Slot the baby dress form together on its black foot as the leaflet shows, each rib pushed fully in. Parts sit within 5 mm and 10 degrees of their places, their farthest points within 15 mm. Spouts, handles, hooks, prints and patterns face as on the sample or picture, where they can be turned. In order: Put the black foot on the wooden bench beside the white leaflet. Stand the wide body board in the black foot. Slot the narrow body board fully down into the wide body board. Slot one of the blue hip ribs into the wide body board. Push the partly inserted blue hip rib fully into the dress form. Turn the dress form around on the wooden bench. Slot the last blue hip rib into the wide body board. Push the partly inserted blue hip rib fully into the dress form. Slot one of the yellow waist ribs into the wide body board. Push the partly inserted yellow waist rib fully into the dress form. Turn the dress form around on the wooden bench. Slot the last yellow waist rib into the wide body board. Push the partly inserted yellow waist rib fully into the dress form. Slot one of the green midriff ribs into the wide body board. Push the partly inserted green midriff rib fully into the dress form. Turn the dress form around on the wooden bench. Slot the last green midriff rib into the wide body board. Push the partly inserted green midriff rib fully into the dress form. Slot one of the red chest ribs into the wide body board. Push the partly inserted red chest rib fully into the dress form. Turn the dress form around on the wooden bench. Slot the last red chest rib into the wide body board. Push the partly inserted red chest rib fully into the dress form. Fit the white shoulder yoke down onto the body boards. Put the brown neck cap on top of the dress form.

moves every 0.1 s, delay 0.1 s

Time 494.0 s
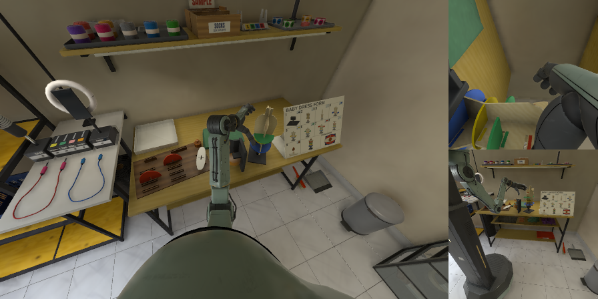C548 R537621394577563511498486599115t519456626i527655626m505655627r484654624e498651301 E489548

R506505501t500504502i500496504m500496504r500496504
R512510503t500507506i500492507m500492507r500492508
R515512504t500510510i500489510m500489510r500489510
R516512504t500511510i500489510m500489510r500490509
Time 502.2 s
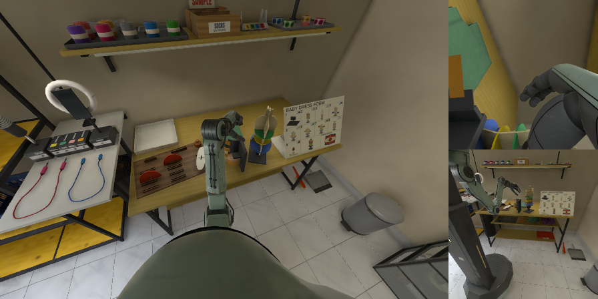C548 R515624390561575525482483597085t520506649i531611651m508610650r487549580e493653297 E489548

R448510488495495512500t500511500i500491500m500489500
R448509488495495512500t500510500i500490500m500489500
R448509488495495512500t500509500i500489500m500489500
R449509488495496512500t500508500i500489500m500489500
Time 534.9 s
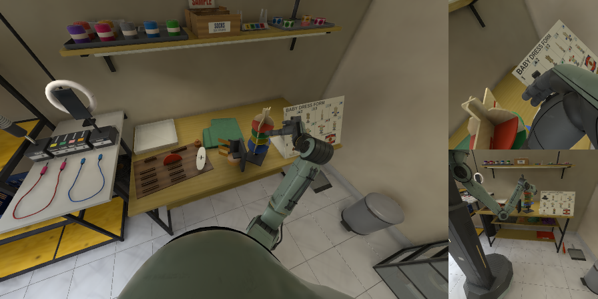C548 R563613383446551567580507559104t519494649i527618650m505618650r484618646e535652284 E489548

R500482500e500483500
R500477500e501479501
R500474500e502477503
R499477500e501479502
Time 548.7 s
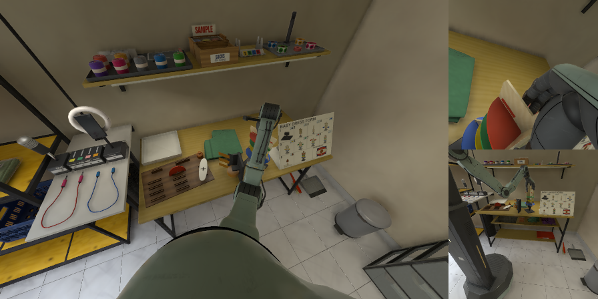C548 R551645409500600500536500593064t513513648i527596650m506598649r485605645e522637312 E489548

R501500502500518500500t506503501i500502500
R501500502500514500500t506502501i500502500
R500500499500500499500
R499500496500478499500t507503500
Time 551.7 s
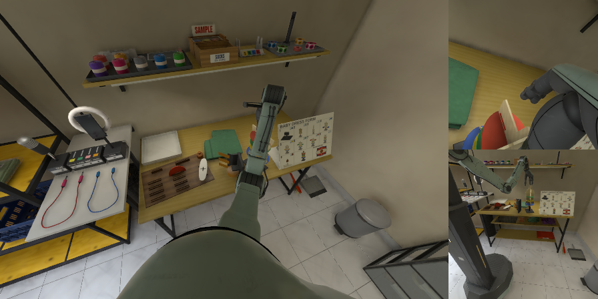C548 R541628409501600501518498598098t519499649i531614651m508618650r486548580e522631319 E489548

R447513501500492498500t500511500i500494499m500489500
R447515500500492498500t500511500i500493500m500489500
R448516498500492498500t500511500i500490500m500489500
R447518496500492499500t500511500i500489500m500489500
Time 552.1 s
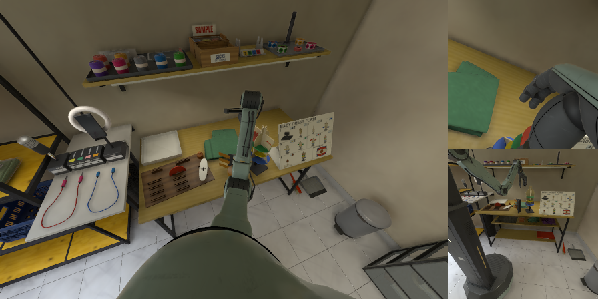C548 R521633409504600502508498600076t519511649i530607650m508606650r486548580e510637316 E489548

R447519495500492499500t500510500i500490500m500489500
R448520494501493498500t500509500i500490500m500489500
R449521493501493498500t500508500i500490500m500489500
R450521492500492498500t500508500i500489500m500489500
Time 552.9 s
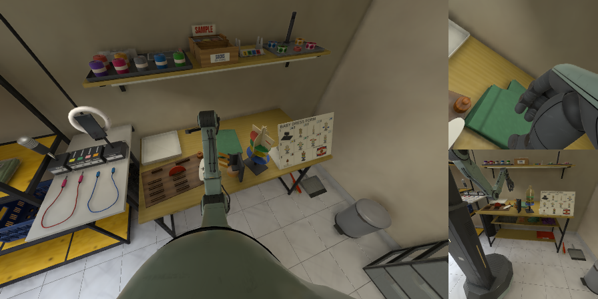C548 R476651403510599504485497599026t519533649i530580650m508578650r486548580e489648304 E489548

R451523488501492498500t500503500i500494500m500496500
R451523488501492498500i500498499m500499499
R452524487501493498500t501508498i500495498m500497498r500500498
R452524487501493499500t500502500i500499500m500499500r500500499
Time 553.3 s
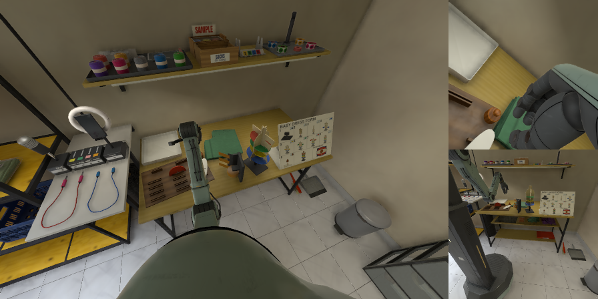C548 R454661398513599507473497596017t519537649i530573650m508574649r486548580e481652297 E489548

R453526486501493499500t500503499i500499500m500499500
R453526486501492498500t500507498i499497499m500497499r500500497
R457528487501493498500t500499500i500501500m500501500r500500501
R461530487501494499500m500501501
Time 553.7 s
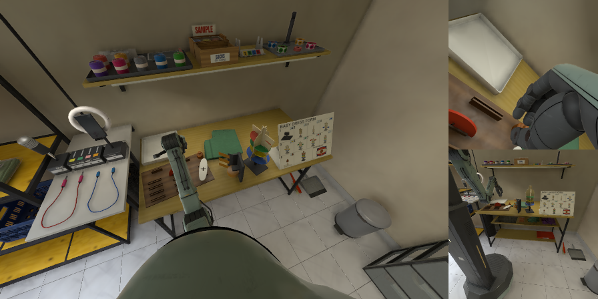C548 R434673392515598510462497593007t520544647i530570649m508571648r486548578e474654290 E489548

R471529490501495500500
R481524494501496500500
R491514497
hold
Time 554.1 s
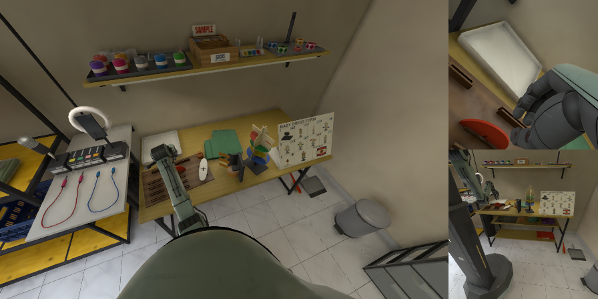C548 R422684389516598511456497590014t520540648i530573650m508573650r486548580e472655287 E489548

R500500500
hold
R501501500
R501509500
R501517501
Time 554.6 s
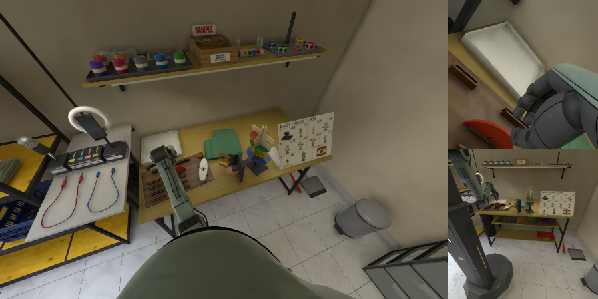C548 R422685389516598512456496590014t520540648i530573650m508573650r486548580e473656286 E489548

R502522501
R502523501
R502521501
R501517501
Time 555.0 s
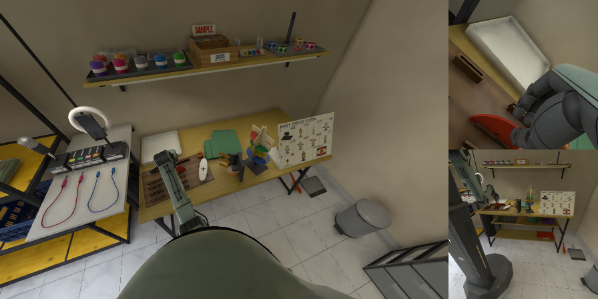C548 R423695389516598511456497590014t520540648i530573650m508573650r486548580e474657285 E489548

R501510500
hold
hold
Ri500499500m500499500
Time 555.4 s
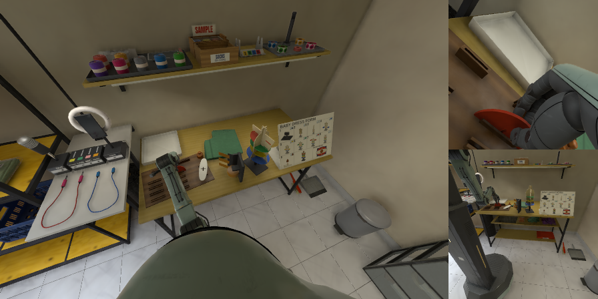C548 R423698389516598512456496590014t520540648i530573650m508573650r486548580e474657284 E489548

Rt500504500i500496500m500495500
hold
Ri500496500m500495500
Rt500503500i500496500m500495500
Ri500496500m500495500
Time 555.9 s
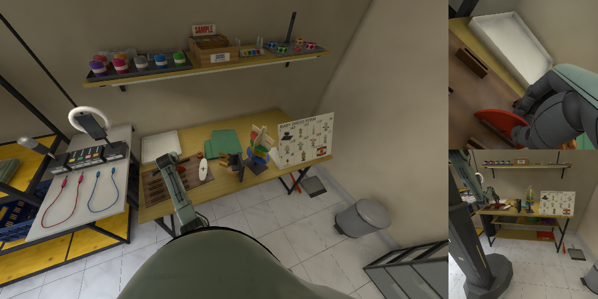C548 R423698389516598512456496590005t520543648i531568650m508568650r486548580e474657284 E489548

Rt500503501i500495500m500495500
Rt500498500i500495500m500500499
Rt501511496i499496498m500495497r500500498
Rt502524490i498491495m499490494r500500496
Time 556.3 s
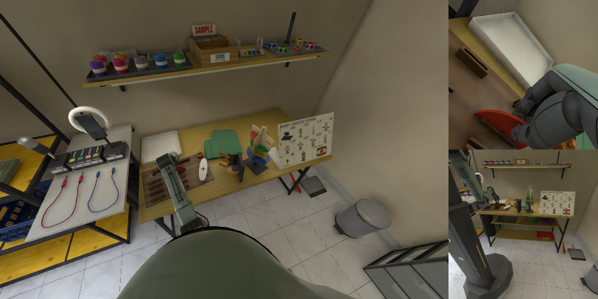C548 R423698389516598512456496590002t520543649i531564650m508565650r486548580e474657284 E489548

R500500500t504534485i497487493m499485492
R500494500t504531486r500500496
R500488500m498485492r500500497
R500482500r500500497
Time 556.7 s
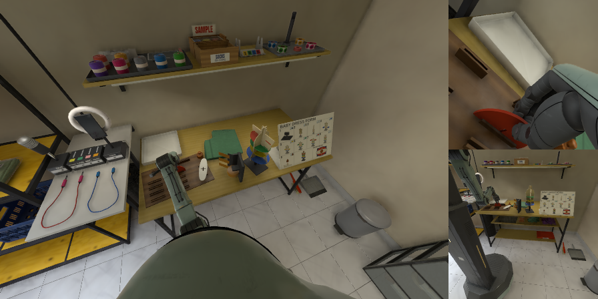C548 R423697389516598512456496590000t520546648i531564649m511564649r486548575e474657284 E489548

R500479500r500501497
R500478500500500499500
R500480500i496486494r500501497
R499488500
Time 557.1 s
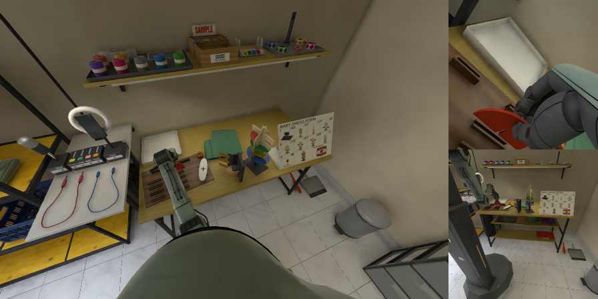C548 R423688389516598512456496590000t520547648i531564649m509564649r486549572e473656286 E489548

Rm498484492r500501497
R500500500
hold
R501499500r500502499
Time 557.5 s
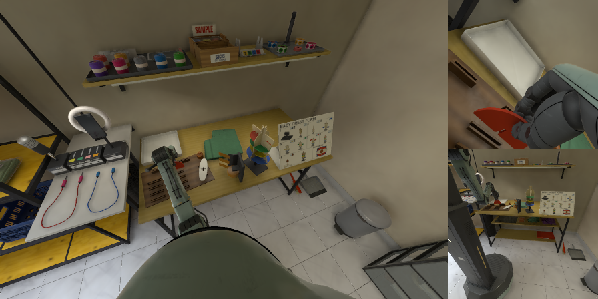C548 R423686389516598512456496590000t521546648i530564649m511564649r486550569e473655286 E489548

R506490499501499501500
R514479498
R525471498502498502500
R534467497503497503500
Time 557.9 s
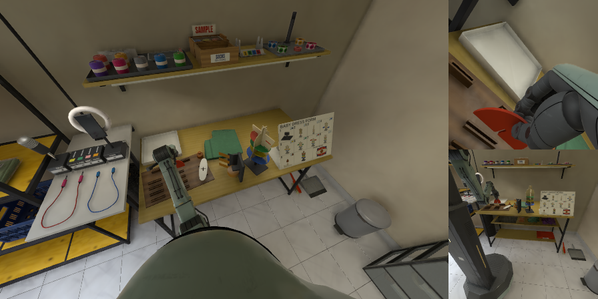C548 R427680389515598514455495589000t521546648i530564649m511564649r486552568e476656286 E489548

R541467495504497504500
R545469494505497504500
R548472493505497504500
R549474493505497504500i497486494m495484491
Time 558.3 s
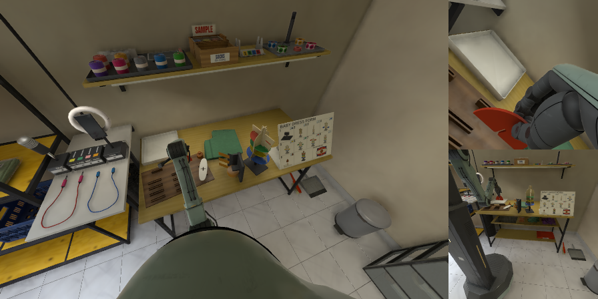C548 R445666387508597521451485586000t521546648i530564649m511564649r486552568e485660282 E489548

R549475492505497504500
R550476491505497503500
R550478490505497503500
R551480490505498504500
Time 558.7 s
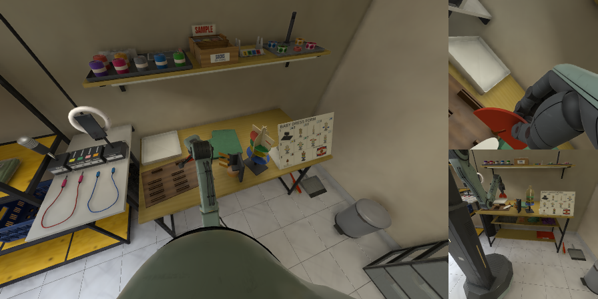C548 R466655383501595530448475582000t521546648i531564649m511564649r486552568e495662278 E489548

R552481489505498504500
R552482488505498504500
R552485487505498504500
R552487487505499504500
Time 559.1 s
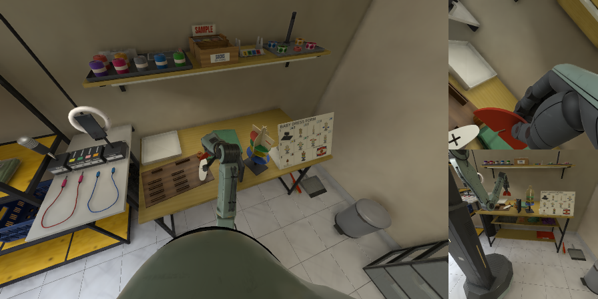C548 R488646378494592538448465577000t521546648i531564649m511564649r486552568e505664275 E489548

R553488487506499504500t504530486i497487494m495483490
R553489486506499504500
R553491486505500504500
R554493486505500504500
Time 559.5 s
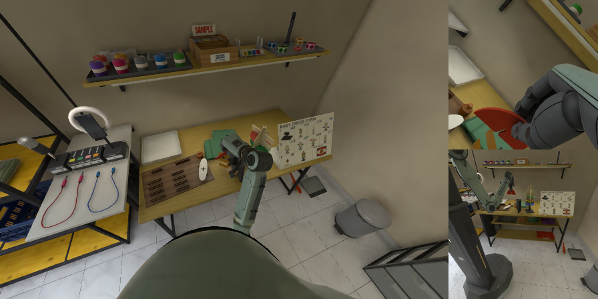C548 R511641373487588546449454573000t521547648i531565649m510563649r486552568e513664271 E489548

R554494486506500504500
R555495486507500504500
R555496487507501504500
R555497488507501504500
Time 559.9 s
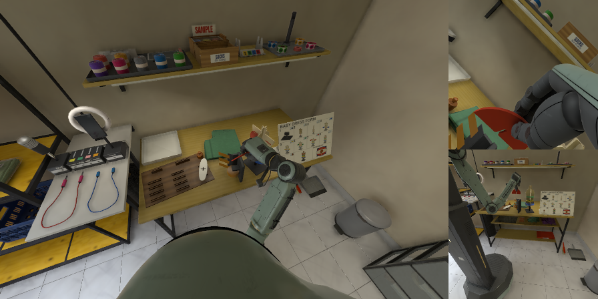C548 R534638367482582555452444567000t521547648i531565649m510563649r486552568e522663268 E489548

R554499490508501504500
R555500493508502504500
R555502499509502504500
R553503506510502503500
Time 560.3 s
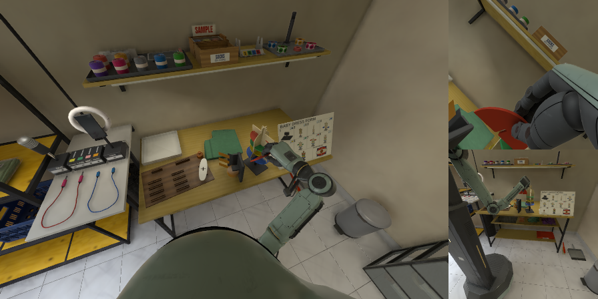C548 R558637363477573565457433560000t521547648i531565649m510563649r486552568e532661266 E489548

R542504519509501503500
R530504532507501502500
R515503536504501501500
R503501531502501500500
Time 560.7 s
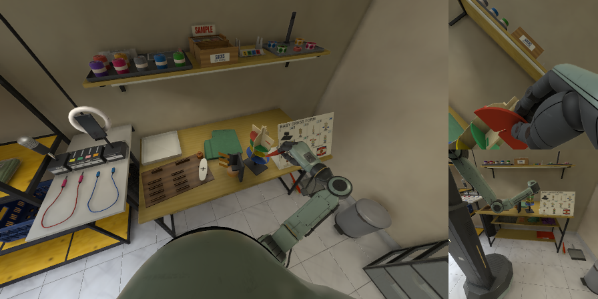C548 R574638373475563574461424551000t521547648i531565649m510563649r486552568e541655272 E489548

R498500518
hold
R498499500
hold
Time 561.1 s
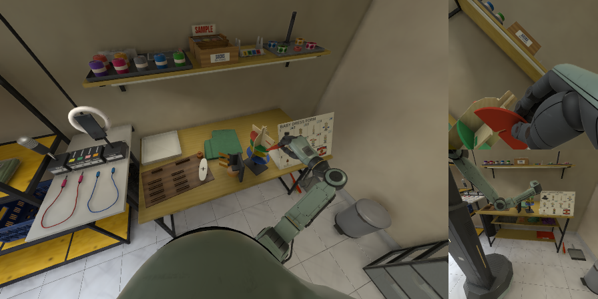C548 R575638380475562575461423551000t521547648i531565649m510563649r486552568e541654275 E489548

hold
hold
hold
hold
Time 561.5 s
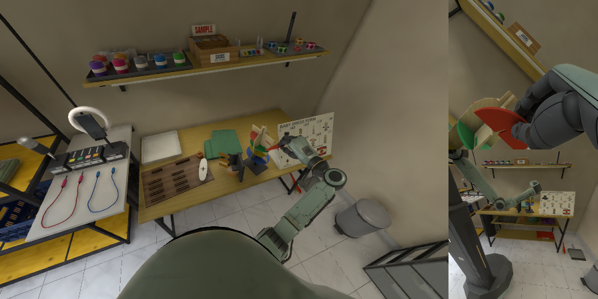C548 R574638380476562575461423551000t521547648i531565649m510563649r486552568e541654275 E489548

R499500500
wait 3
R499501501501499499500
R499502503502498498500
R497505505502498498500
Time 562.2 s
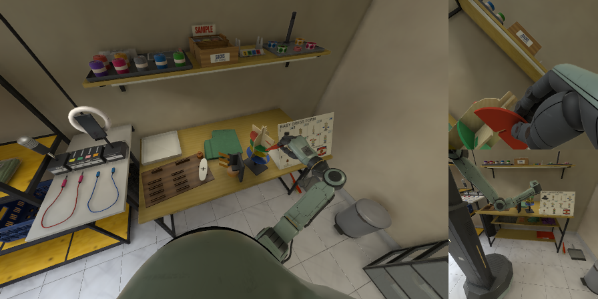C548 R574638380475561575460423550000t521547648i531565649m510563649r486552568e541654275 E489548

R496507507
R495507508i497487495m496482490
R494506508499500499500
R494506508
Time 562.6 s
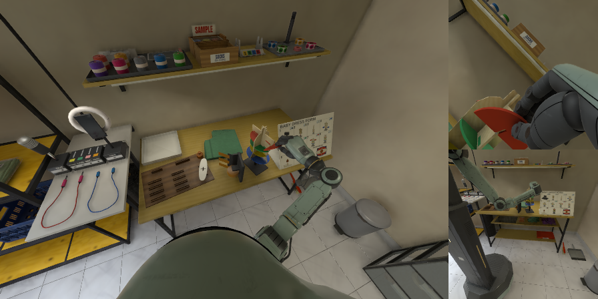C548 R572641383475561575458423548000t521547648i530565650m509563649r486552568e540654276 E489548

R494506509
R496505506499500500500t504529487m498484491
R498502503
Rm500486492
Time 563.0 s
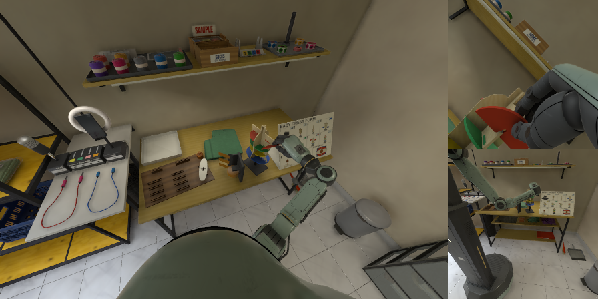C548 R570643386475562574457424549000t521547648i530566650m504562649r486552568e539654277 E489548

Ri497485494m505492496
hold
R499501501501499499500t501529487m499486492
R499502501502498498500
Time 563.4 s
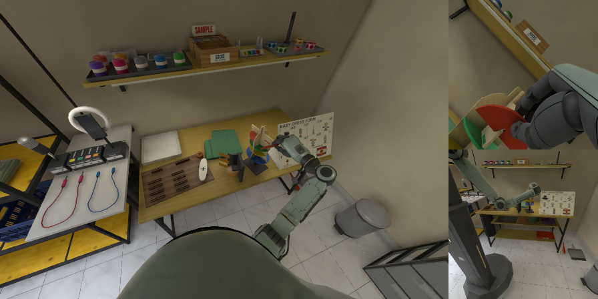C548 R570643386476562574457424549000t523547648i530566650m509563649r486552568e540654277 E489548

R499502502502498498500m497484490
R499503502501498499500
R498503502501498499500
R498503502502498498500t500529487i498485493m499486492
